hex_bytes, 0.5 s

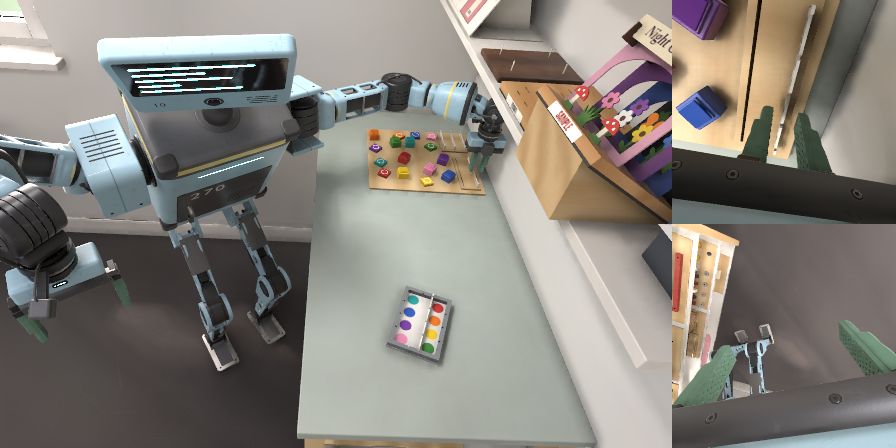R -368 585 374, 0 100 0, -83 0 -56, 110. L 508 805 1122, 0 100 0, 100 0 -3, 24. Base. Camera 856, 4 70 72, 100 -5 0

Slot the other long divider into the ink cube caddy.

80080080080080080000080380A881800800800C82800800800
